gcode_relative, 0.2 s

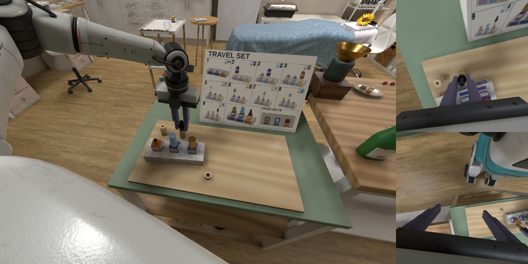R 298 -224 348, 0 0 -100, 0 100 0, 128. L 483 280 76, 0 0 -100, 21 -98 0, 25. Base. Head 27 48. Camera 140 36 506, 60 30 -74, 45 -89 0

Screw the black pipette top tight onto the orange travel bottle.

T2 G91 G1 X0.2 Y-0.1 Z12.2 A0.0 B0.0 C0.0 S0.2
